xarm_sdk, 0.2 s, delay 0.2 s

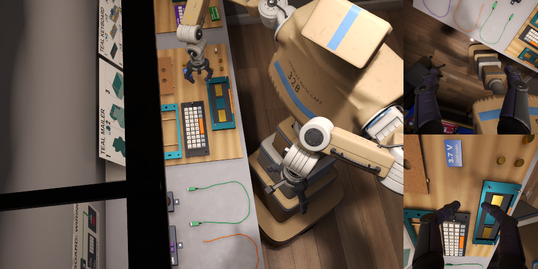R 229 -448 89, -2 0 -100, -91 41 2, 40, tips 0 -29 146, 0 28 147. L 353 207 472, 0 0 -100, 0 -100 0, 126, tips 0 75 146, 0 -74 147. Base. Camera 721 395 1633, -21 -37 -91, -83 56 -3
right.set_servo_cartesian([229.5, -447.9, 88.6, 179.1, -0.1, -114.0])
right.set_gripper_position(271)
right.move_thumb(0.0, -28.6, 146.1)
right.move_index(0.0, 28.3, 147.0)
left.set_servo_cartesian([352.6, 206.9, 472.4, 180.0, 0.1, 0.0])
left.set_gripper_position(850)
left.move_thumb(0.0, 74.6, 146.0)
left.move_index(0.0, -74.0, 146.6)
base.move(0.0, 0.0, 0.0)

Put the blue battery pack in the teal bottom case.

right.set_servo_cartesian([228.7, -539.1, 76.0, 179.4, -0.3, -111.9])
right.move_thumb(0.0, -29.2, 145.5)
right.move_index(0.0, 28.8, 146.4)
left.set_servo_cartesian([352.7, 206.9, 472.4, 180.0, 0.1, 0.0])
base.move(0.2, 0.1, 0.0)
